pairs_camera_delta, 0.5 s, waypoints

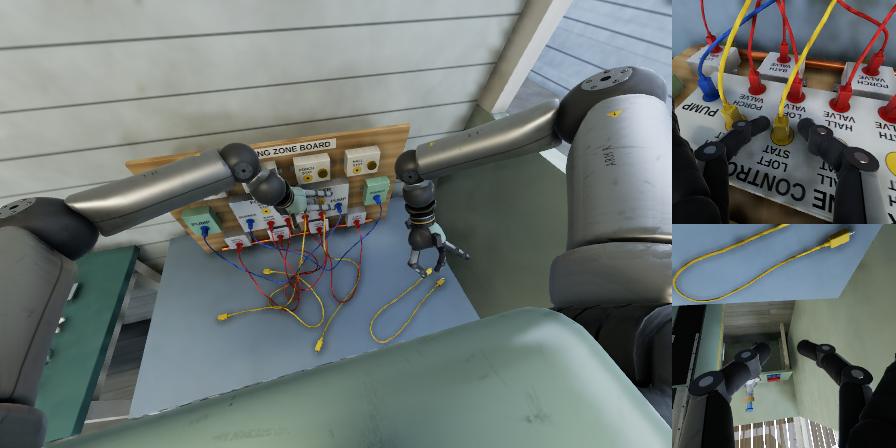R 268 130 636, 27 90 34, 93 -34 15, 25, tips 0 -22 145, 23 102 129, 0 21 147, -23 103 129. L -107 -46 715, 18 15 97, -96 26 14, 26, tips 0 22 145, 23 -99 132, 0 -21 147, -23 -99 133. Base. Camera 775, 0 -60 -80

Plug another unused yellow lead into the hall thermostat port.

R: position x=+8 y=+0 z=+6 rotation rx=-0.2 ry=+7.0 rz=+10.3 grip=+1 thumb thumb_x=+0 thumb_y=+0 thumb_z=+0 index index_x=+0 index_y=+0 index_z=+1 middle middle_x=+0 middle_y=-1 middle_z=+0 ring ring_x=+0 ring_y=+0 ring_z=+0 | L: position x=-6 y=+24 z=-30 rotation rx=-0.1 ry=+2.1 rz=+3.2 grip=-1 thumb thumb_x=+0 thumb_y=+0 thumb_z=+0 index index_x=+0 index_y=-3 index_z=-3 middle middle_x=+0 middle_y=+0 middle_z=+0 ring ring_x=+0 ring_y=-3 ring_z=-3 | base forward=+0 left=+0 turn_left=+0.0
